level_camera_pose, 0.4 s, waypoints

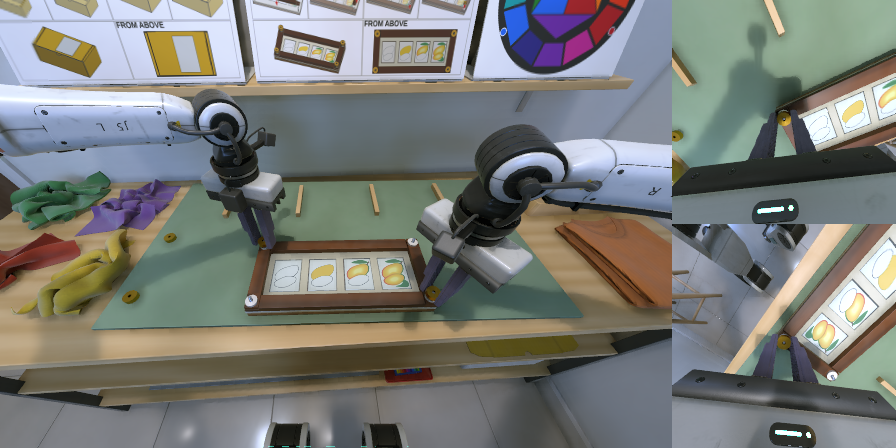R 179 377 197, 0 100 -1, -53 1 85, 23. L -160 378 320, 0 100 0, 96 0 -27, 25. Base. Head 0 46. Camera 444, 0 72 70, 100 0 0
R545594299500600499447501585023 L460595330500600500596500473025 B500500500 E500500

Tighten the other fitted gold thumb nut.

R545594299500600499536500593000 L460594330500600500537500407000
